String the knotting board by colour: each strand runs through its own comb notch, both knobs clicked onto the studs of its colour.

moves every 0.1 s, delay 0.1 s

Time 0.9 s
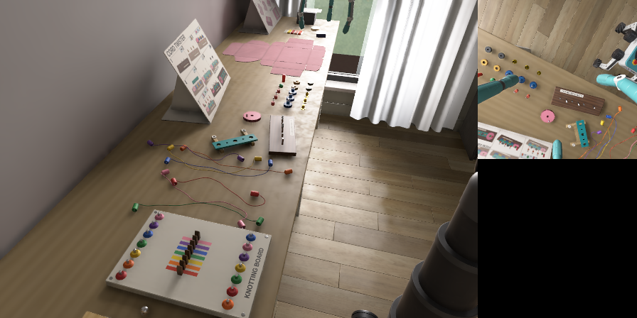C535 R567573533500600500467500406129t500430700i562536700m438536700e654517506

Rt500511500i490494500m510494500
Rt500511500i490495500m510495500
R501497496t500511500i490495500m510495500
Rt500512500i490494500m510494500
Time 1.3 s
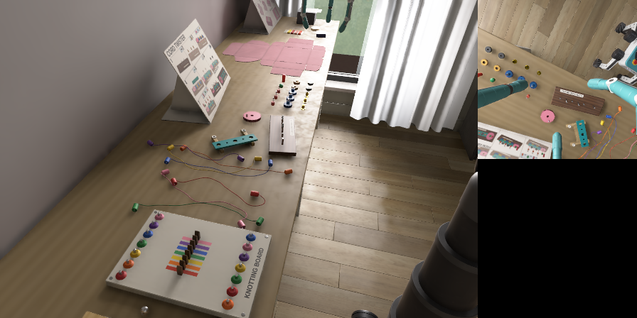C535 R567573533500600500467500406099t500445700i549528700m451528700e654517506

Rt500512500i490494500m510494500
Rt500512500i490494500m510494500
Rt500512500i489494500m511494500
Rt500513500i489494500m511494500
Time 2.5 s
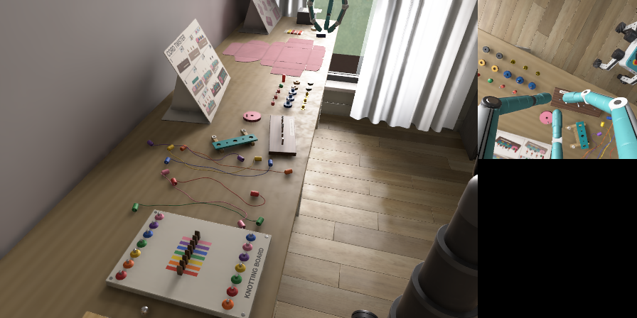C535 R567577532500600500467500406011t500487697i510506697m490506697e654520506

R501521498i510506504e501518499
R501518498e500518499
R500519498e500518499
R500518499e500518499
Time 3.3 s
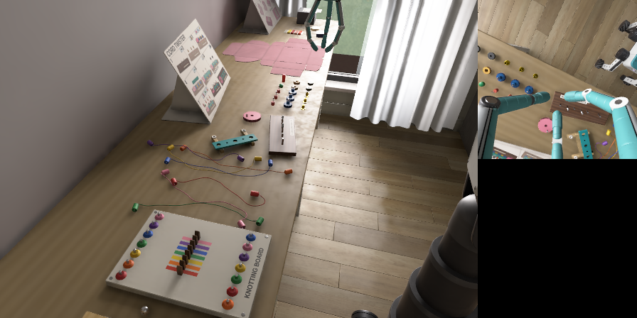C535 R567591532500600500467500406026t500481699i516509700m483510700e655532506

R500520498e500517499
R500521498e500516499
R501520498e500517499
R501516499e500516499
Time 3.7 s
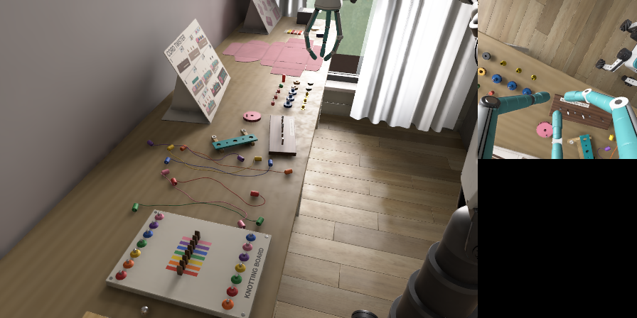C535 R567598532500600500467500406026t500481699i516509700m483510700e655537506

Re501509499
hold
hold
R501499498
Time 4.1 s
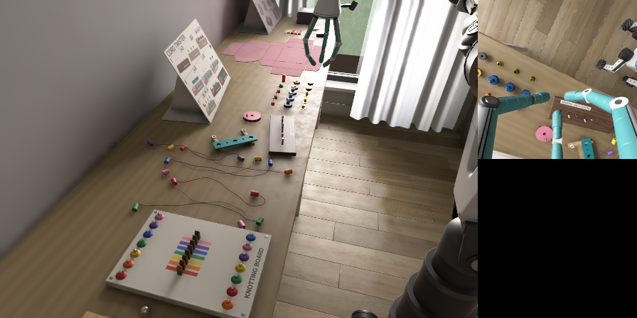C535 R567603532500600500467500406026t500481699i516509700m483510700e655541505

hold
hold
B501501500
B508504500
B520511499
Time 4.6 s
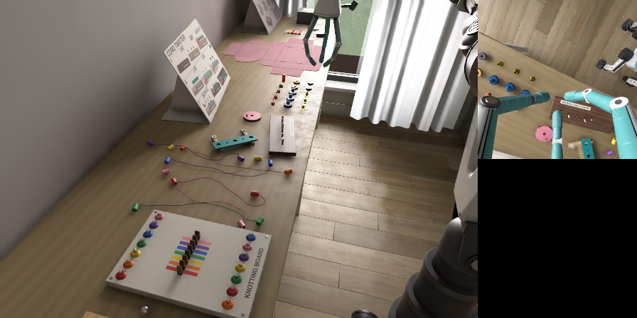C535 R567603532500600500467500406026t500481699i516509700m483510700e655541505

B534519498
B544524498
B549527497
B549527497
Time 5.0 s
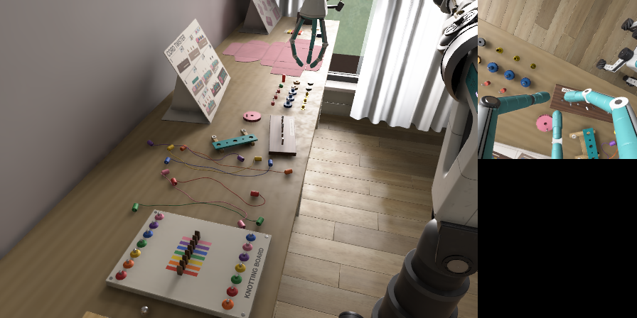C535 R554603531500600500466500406026t500481699i516509700m483510700e641541503

B546525498
B539521499
B528515499
B515507499
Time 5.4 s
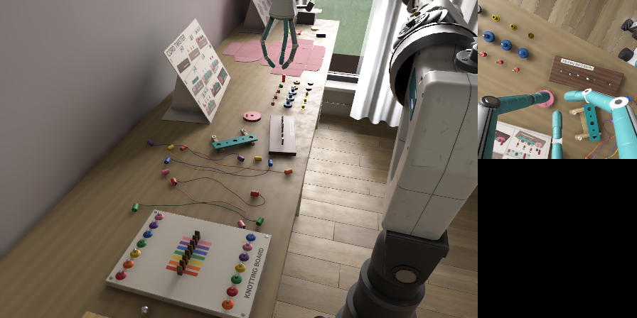C535 R532602526500600500466500406026t500481699i516509700m483510700e620541499

hold
hold
hold
hold
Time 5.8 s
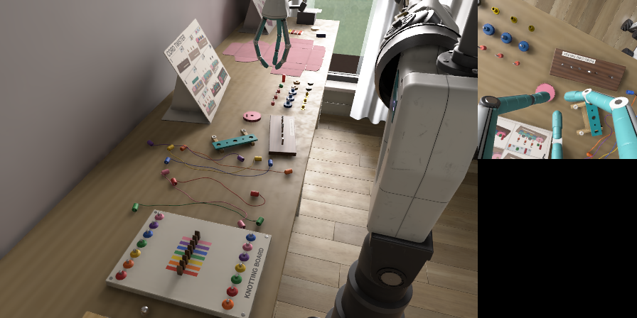C535 R529603527500600500465500406026t500481699i516509700m483510700e616540498

hold
hold
hold
hold
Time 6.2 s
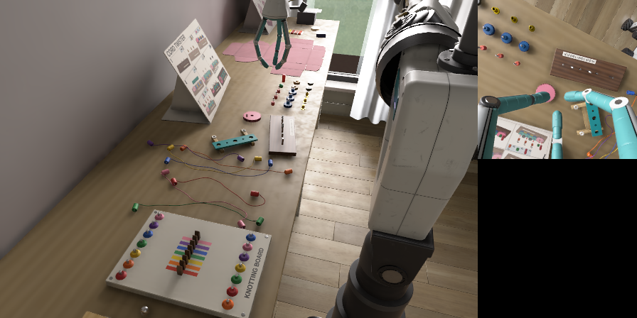C535 R529603527500600500465500406026t500481699i516509700m483510700e616541498

hold
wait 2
R499500499501499501500
R496503501502496502500
R492506503504493503500
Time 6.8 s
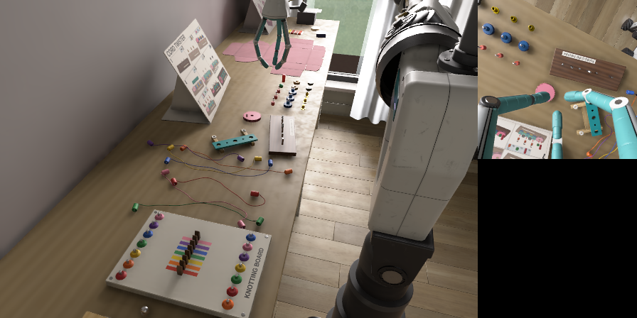C535 R528603526500600500466500406026t500481699i516509700m483510700e616541498

R487509505506490504500
R483512506508487506500
R478515507509483507500e502505500
R474517507511479508500e502505500
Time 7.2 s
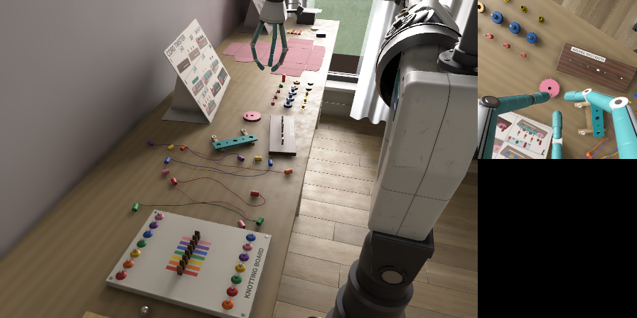C535 R524606529496600505475504403026t500481699i516509700m483510700e616541498

R469518506513474509500e502506500
R465519503515470510500e502506500
R460520498517465511500e504504499
R456519493519461512500e504504499
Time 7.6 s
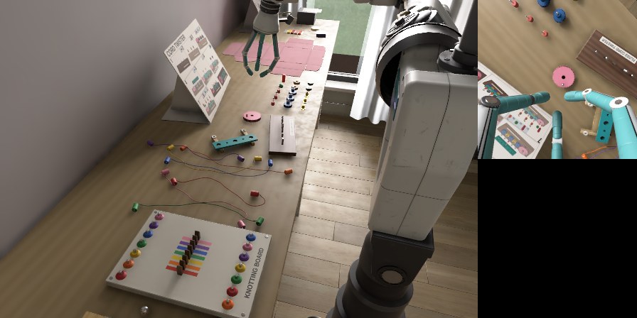C535 R514612532484598515499515401026t500481699i516509700m483510700e616543499

R453518486521458513500e504504499
R451516480522456514500e504505499
R450515477522456515500e503507500
R452516478522458516500
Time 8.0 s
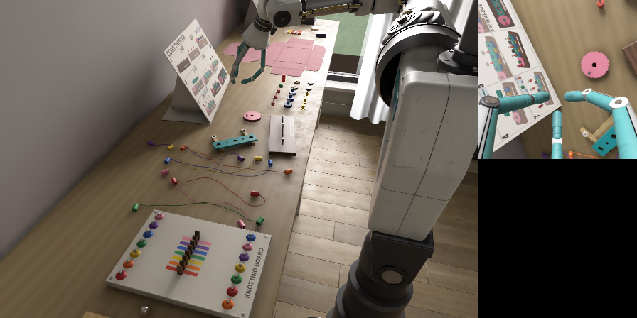C535 R498618529462590523537538415026t500481699i516509700m483510700e616545499

R455517481521461517500
R460520482520464517500
R466523479519464517500
R472526472518463516500
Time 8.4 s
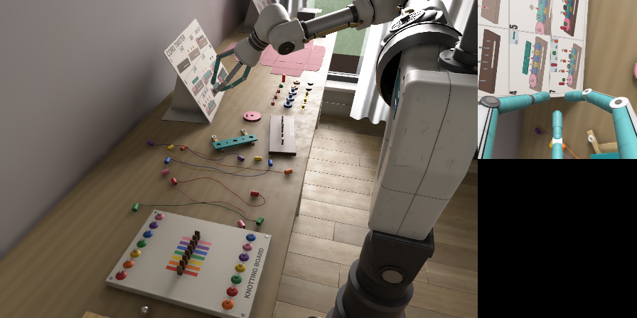C535 R482622523438576521559563449026t500481699i516509700m483510700e616547499

R477525462517461516500
R478518451517458517500
R475505442518455520500
R471490435520452522500
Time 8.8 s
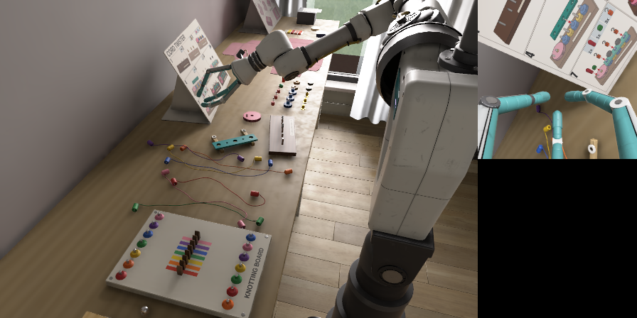C535 R472629512420560504560580489026t500481699i516510700m483510700e614550500

R470477431521450524500
R476473426522448524500e471519508
R487477425522446521500e468516507
R499485425523445518500e462511508
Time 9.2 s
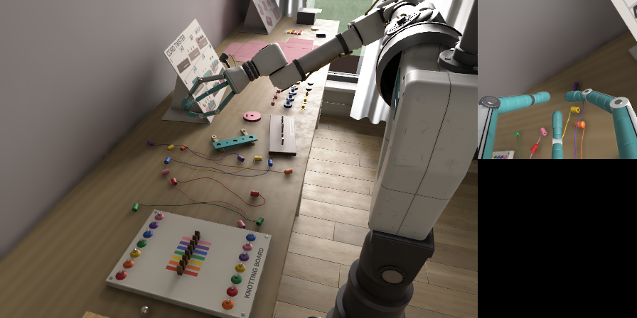C535 R462624490414542471533589533026t500481699i516510700m483510700e608557501

R513496430523444514500e461508507
R526508441522446509500e462504506
R536516453521448504500e462502505
R542520464520451500500e463499504
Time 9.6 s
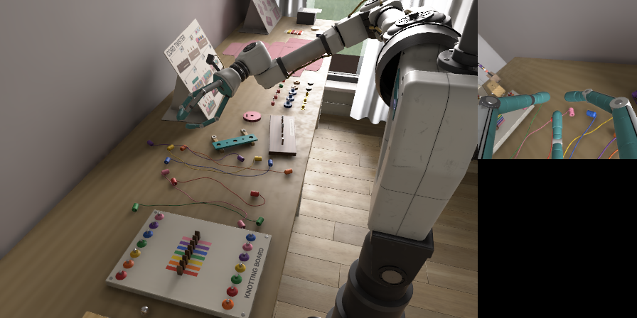C535 R465621465435540435488578561026t500481699i516510700m483510700e597559503

R545520475519453495500e462497503
R545518484518457491500e461495502
R543513491518461487500e458491502
R538508498519465485500
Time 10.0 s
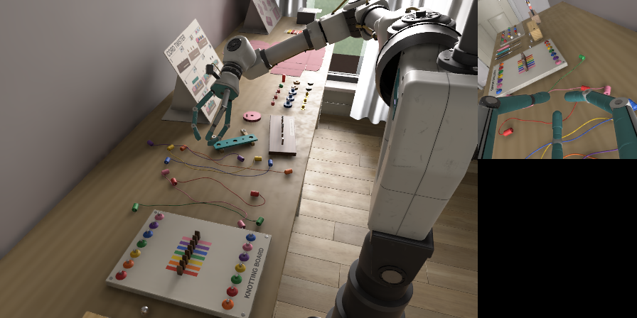C535 R482629455474557422456566562026t500481699i516510700m483510700e585559504

R534503504520470484500
R528498510520474483500
R524495514519479484500
R519492517518483486500
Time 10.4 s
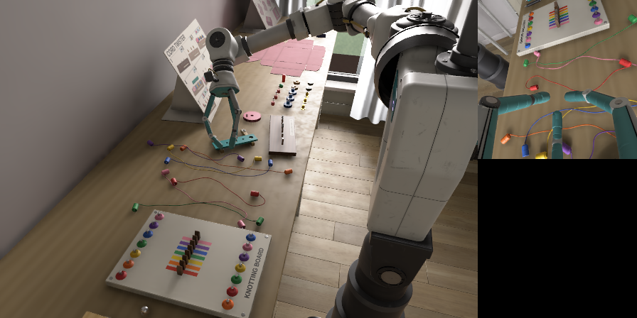C535 R496633456511573433445561557026t500481699i516510700m483510700e574555504

R515492517517487488500
R511491516515490490500
R508492513512493492500
R505494508508495494500
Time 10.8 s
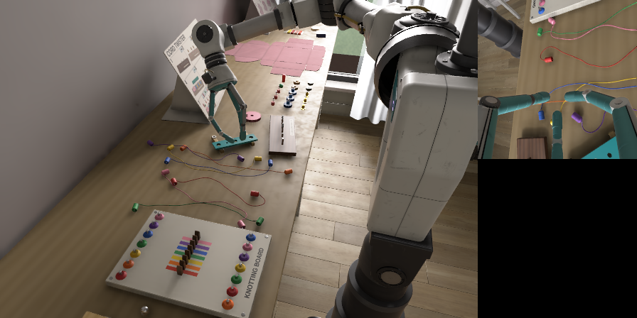C535 R502631463531581451444558560026t500481699i516510700m483510700e566550503

R503496504
hold
R501498500
hold
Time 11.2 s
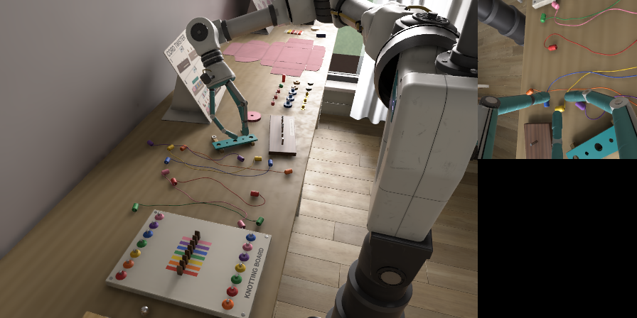C535 R504630466538583458444556561026t500481699i516510700m483510700e563549503

hold
R501500499
R501508498
R501519498
R501530498501500500500
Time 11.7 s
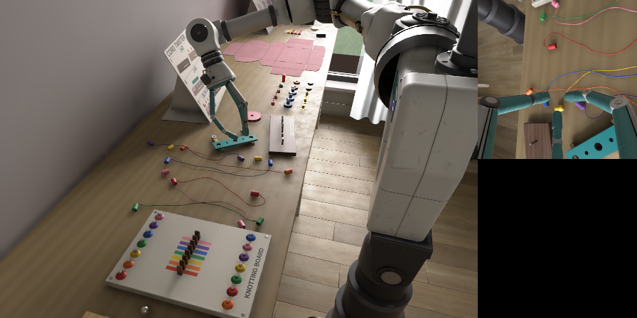C535 R504631466538583458444556561026t500481699i516510700m483510700e563549503

R501536499
R500533499
R501525499
R501515498
